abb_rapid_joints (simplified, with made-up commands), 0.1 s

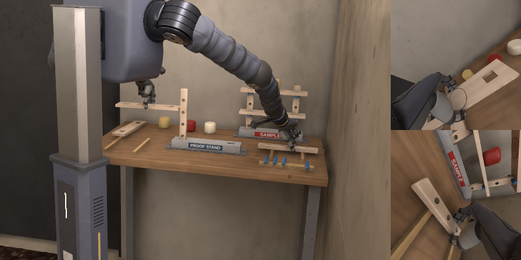R joints 59 23 -93 39 30 -24 25, 723 -300 26, 22 -45 -86, 90 44 0, 24, tips 15 27 124, 23 65 125, 6 65 125, -10 41 65, -21 39 59. L joints 29 52 -45 104 22 -73 68, 541 330 133, 0 0 -100, -91 -42 0, 52, tips 16 -13 124, 23 -80 125, 7 -80 125, -10 -43 56, -22 -42 51. Torso joints 827. Base. Camera -997 -1102 585, 77 58 -26, 61 -79 3
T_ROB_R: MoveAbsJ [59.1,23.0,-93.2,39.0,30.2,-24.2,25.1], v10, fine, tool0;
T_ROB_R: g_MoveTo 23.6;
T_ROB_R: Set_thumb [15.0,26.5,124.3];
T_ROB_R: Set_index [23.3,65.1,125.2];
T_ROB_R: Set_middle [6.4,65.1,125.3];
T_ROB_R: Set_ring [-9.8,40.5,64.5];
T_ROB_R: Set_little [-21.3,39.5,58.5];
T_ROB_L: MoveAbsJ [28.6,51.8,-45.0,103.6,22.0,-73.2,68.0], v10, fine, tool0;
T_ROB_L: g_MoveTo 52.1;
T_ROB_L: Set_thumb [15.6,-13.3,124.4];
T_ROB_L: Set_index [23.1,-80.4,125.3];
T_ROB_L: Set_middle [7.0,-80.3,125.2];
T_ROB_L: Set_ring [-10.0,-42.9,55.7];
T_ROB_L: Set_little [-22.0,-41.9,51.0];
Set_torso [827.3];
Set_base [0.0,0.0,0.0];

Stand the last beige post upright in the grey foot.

T_ROB_R: MoveAbsJ [59.1,23.0,-93.2,39.0,30.1,-24.2,25.2], v10, fine, tool0;
T_ROB_R: g_MoveTo 7.6;
T_ROB_R: Set_thumb [18.0,54.0,114.5];
T_ROB_R: Set_index [22.1,52.5,121.3];
T_ROB_R: Set_middle [5.8,52.4,119.4];
T_ROB_R: Set_ring [-9.8,40.5,61.5];
T_ROB_R: Set_little [-21.1,39.5,56.5];
T_ROB_L: MoveAbsJ [28.6,51.8,-44.9,103.7,22.0,-73.3,68.0], v10, fine, tool0;
T_ROB_L: g_MoveTo 37.5;
T_ROB_L: Set_thumb [18.0,-44.1,117.4];
T_ROB_L: Set_index [21.8,-65.4,123.3];
T_ROB_L: Set_middle [7.3,-65.5,121.4];
T_ROB_L: Set_ring [-10.3,-42.3,55.9];
T_ROB_L: Set_little [-21.4,-41.5,50.9];
